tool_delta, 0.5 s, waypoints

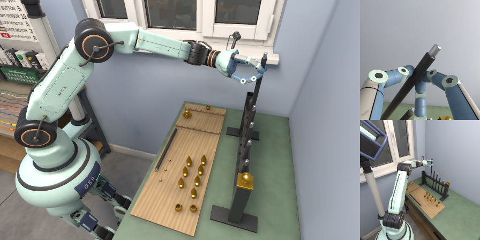R 242 315 572, 81 1 -59, -59 -4 -81, 7, tips 0 -19 146, 2 6 144, -9 6 143. Base. Camera 787, -3 67 74, 100 5 0

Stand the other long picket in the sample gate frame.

R363494502500500500498t500522488i481483483m517489488 B500500500
